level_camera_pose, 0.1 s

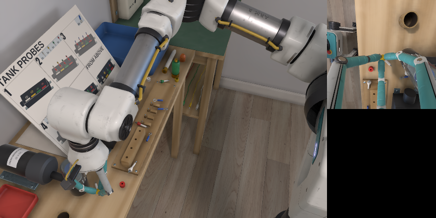R -155 671 341, -1 100 -1, -69 0 72, 6, tips 0 -9 199, 10 6 199, -6 3 198. Base. Camera 741, 1 73 68, 100 -1 0
R461668335499600499431500572006t500500500i500500500m500500500 B500500500

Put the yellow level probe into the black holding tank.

R469657342495600492437504578000t500506498i488490495m506499498
